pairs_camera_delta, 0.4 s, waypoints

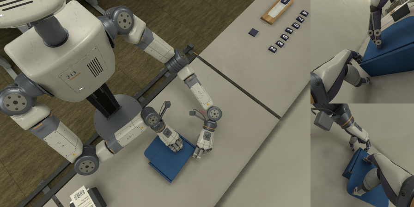R 85 179 928, 9 38 92, 77 56 -31, 96, tips 15 -10 123, 21 106 124, 4 107 126, -13 107 122, -28 104 102. L 218 249 940, -14 72 68, 30 -63 72, 55, tips 15 -12 124, 24 -82 125, 6 -82 125, -10 -40 66, -22 -39 60. Base. Camera 1013, -2 -33 -94

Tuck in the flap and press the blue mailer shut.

R: position x=+11 y=+13 z=+9 rotation rx=-8.6 ry=+9.9 rz=-2.8 grip=-6 thumb thumb_x=+1 thumb_y=+3 thumb_z=+0 index index_x=+0 index_y=+0 index_z=+0 middle middle_x=+0 middle_y=+0 middle_z=+0 ring ring_x=+0 ring_y=+0 ring_z=+0 little little_x=+0 little_y=+0 little_z=+0 | L: position x=-5 y=-4 z=+2 rotation rx=+0.0 ry=+0.2 rz=+0.5 grip=+1 thumb thumb_x=+0 thumb_y=+0 thumb_z=+0 index index_x=-1 index_y=+0 index_z=+0 middle middle_x=+0 middle_y=+0 middle_z=+0 ring ring_x=+0 ring_y=+0 ring_z=+0 little little_x=+0 little_y=+0 little_z=+0 | base forward=+0 left=+0 turn_left=+0.0
